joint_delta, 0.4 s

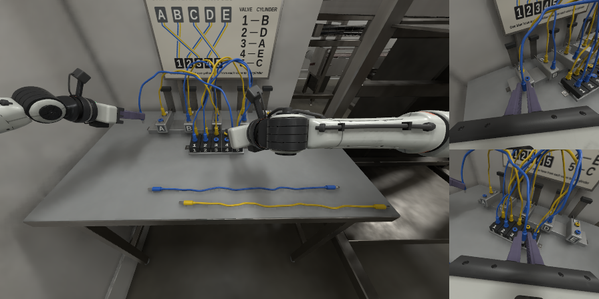R joints 94 35 -95 121 37 -68 78, 559 -32 143, 78 28 -56, 35 -94 1, 13. L joints 101 68 -104 97 78 -31 19, 657 325 149, 79 -27 -56, -33 -94 -1, 13. Torso joints 308. Base. Head 0 43. Camera 153 0 442, 73 0 -68, 0 -100 0

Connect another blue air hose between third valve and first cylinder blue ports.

R432317472383326355659495 L390440580540079453936495 T497 B500500500
